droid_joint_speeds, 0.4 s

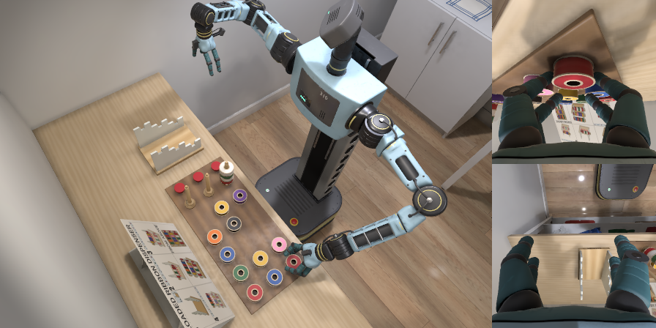R joints -63 73 88 122 97 -115 -73, 296 -452 289, 0 0 -100, 0 100 0, 112, tips 19 -66 131, 19 66 131, -19 66 131, -19 -66 131. L joints 88 85 -124 105 -74 17 55, 470 357 39, 53 -37 -77, 57 82 0, 52, tips 19 33 131, 19 -35 131, -19 -26 130, -19 26 130. Torso joints 697. Base. Camera 860 524 1333, -33 -40 -86, -81 59 4

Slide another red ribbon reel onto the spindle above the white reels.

[0.00, 0.00, 0.00, 0.00, 0.00, 0.00, 0.00, 0.00, 0.000, 0.000, 0.000, 0.000, 0.000, 0.000, 0.000, 0.000, 0.000, 0.000, 0.000, 0.000, 0.10, 0.08, 0.06, 0.13, -0.17, 0.17, 0.15, 0.69, 0.000, -0.021, -0.006, 0.000, 0.025, -0.010, 0.000, 0.019, -0.005, 0.000, -0.020, -0.005, 0.000, 0.000, 0.000, 0.000]
